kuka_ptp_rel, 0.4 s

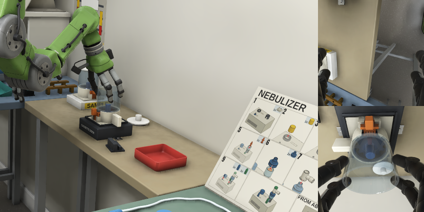R joints -26 -23 62 78 127 119 80, 497 -57 134, 39 -5 -92, 14 99 0, 63, tips 19 -40 146, 18 39 146, -18 39 146, -18 -40 146. L joints -10 -22 2 146 136 125 142, 360 145 123, 42 -8 -90, -90 5 -43, 126, tips 18 74 147, 18 -74 147, -18 -74 147, -18 74 147. Torso joints 799. Base. Camera -558 -1338 579, 68 68 -28, 72 -69 9

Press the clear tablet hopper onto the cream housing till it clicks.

R: PTP_REL {A1 -0.08, A2 -0.53, A3 2.12, A4 0.35, A5 -1.64, A6 2.75, A7 -1.88}
R: GRIP(64.9)
R: SET_thumb({thumb_x 0.4, thumb_y -30.2, thumb_z 6.8})
R: SET_index({index_x -2.0, index_y 44.0, index_z 14.0})
R: SET_middle({middle_x -2.0, middle_y 42.0, middle_z 13.0})
R: SET_ring({ring_x -2.0, ring_y -43.2, ring_z 13.0})
L: PTP_REL {A1 -0.16, A2 -0.28, A3 -0.07, A4 0.29, A5 0.05, A6 -0.23, A7 0.25}
